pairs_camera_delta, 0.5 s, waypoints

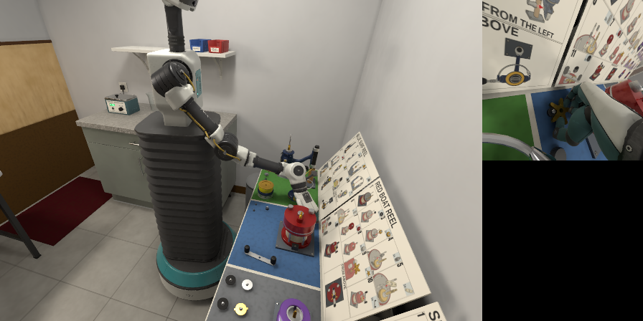R 278 259 981, -7 87 49, 49 45 -74, 12, tips 17 27 106, 18 64 108, 6 43 75, -10 40 66, -22 39 60. Base. Camera 712, 2 -86 -51

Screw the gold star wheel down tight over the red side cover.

position x=+0 y=-27 z=-17 rotation rx=+0.0 ry=-0.4 rz=-0.8 grip=-12 thumb thumb_x=+0 thumb_y=+4 thumb_z=-1 index index_x=+1 index_y=-4 index_z=-2 middle middle_x=+0 middle_y=+0 middle_z=-6 ring ring_x=+0 ring_y=+0 ring_z=-6 little little_x=+1 little_y=+1 little_z=-4
